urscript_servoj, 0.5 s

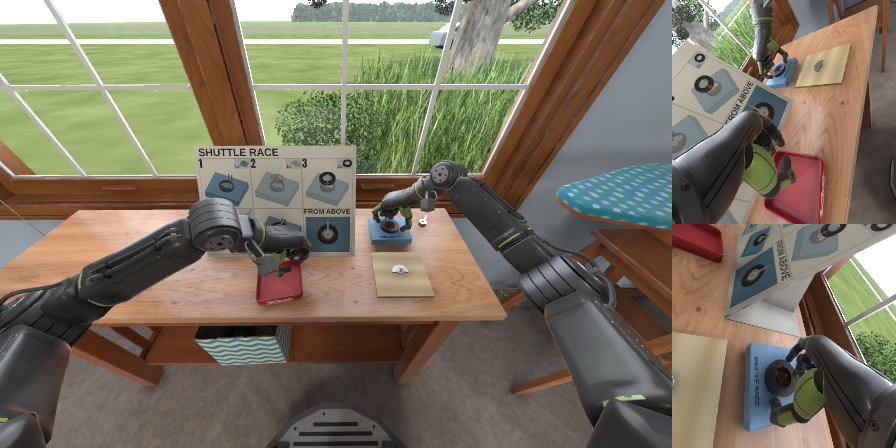R joints 65 31 -52 66 82 -72 -38, 609 -170 36, 0 0 -100, 48 87 0, 40, tips 15 9 116, 15 85 117, 6 44 74, -10 40 66, -21 40 59. L joints 58 45 -55 125 61 -77 25, 421 95 81, 1 -1 -100, -72 70 -1, 7, tips 18 -31 107, 18 -63 108, 6 -44 74, -10 -40 66, -21 -39 60. Torso joints 221. Base. Camera 106 -1 506, 74 0 -68, -1 -100 0
servoj([1.1330, 0.5427, -0.8990, 1.1436, 1.4309, -1.2584, -0.6713]) # right
rq_move(148) # right
set_thumb([0.015, 0.009, 0.116]) # right
set_index([0.015, 0.085, 0.117]) # right
set_middle([0.006, 0.044, 0.074]) # right
set_ring([-0.010, 0.040, 0.066]) # right
set_little([-0.021, 0.040, 0.059]) # right
servoj([1.0130, 0.7900, -0.9604, 2.1862, 1.0697, -1.3475, 0.4412]) # left
rq_move(237) # left
set_thumb([0.018, -0.031, 0.107]) # left
set_index([0.018, -0.063, 0.108]) # left
set_middle([0.006, -0.044, 0.074]) # left
set_ring([-0.010, -0.040, 0.066]) # left
set_little([-0.021, -0.039, 0.060]) # left
set_torso([0.221])
set_base([0.000, 0.000, 0.0000])

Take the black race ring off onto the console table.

servoj([1.1306, 0.5395, -0.8989, 1.1371, 1.4292, -1.2543, -0.6761]) # right
rq_move(166) # right
set_thumb([0.015, 0.014, 0.109]) # right
set_index([0.016, 0.080, 0.110]) # right
set_ring([-0.010, 0.040, 0.065]) # right
set_little([-0.022, 0.040, 0.058]) # right
rq_move(236) # left
set_base([0.000, 0.000, -0.0001])
